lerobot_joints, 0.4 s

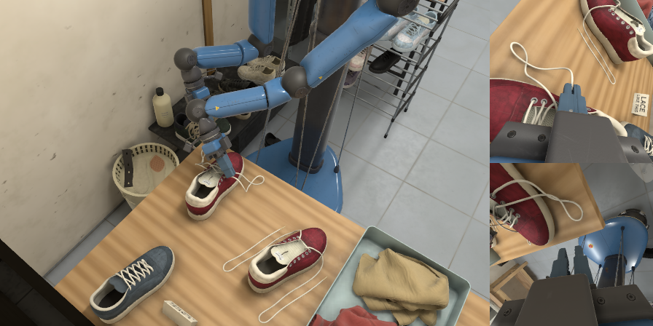R joints 21 -9 120 30 -110 13, 381 -219 920, 14 45 -88, -36 -81 -47, 13. L joints -45 36 49 -42 -105 153, 525 -27 913, 23 69 -69, 86 19 47, 2. Torso joints 739. Base. Camera 1162 424 2039, -50 -31 -81, -55 84 2
{"right_j1.pos": 21.0, "right_j2.pos": -9.3, "right_j3.pos": 120.1, "right_j4.pos": 30.0, "right_j5.pos": -109.9, "right_j6.pos": 12.8, "right_grip.pos": 13, "left_j1.pos": -45.1, "left_j2.pos": 36.4, "left_j3.pos": 48.6, "left_j4.pos": -41.8, "left_j5.pos": -105.2, "left_j6.pos": 153.2, "left_grip.pos": 2, "t1.pos": 739.2, "forward.pos": 0.0, "left.pos": 0.0, "turn_left.pos": 0.0}

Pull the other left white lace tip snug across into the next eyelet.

{"right_j1.pos": 21.2, "right_j2.pos": -9.3, "right_j3.pos": 120.0, "right_j4.pos": 30.1, "right_j5.pos": -109.9, "right_j6.pos": 12.7, "right_grip.pos": 13, "left_j1.pos": -45.0, "left_j2.pos": 35.8, "left_j3.pos": 50.0, "left_j4.pos": -40.2, "left_j5.pos": -103.0, "left_j6.pos": 152.8, "left_grip.pos": 0, "t1.pos": 739.2, "forward.pos": 0.0, "left.pos": 0.1, "turn_left.pos": 0.0}
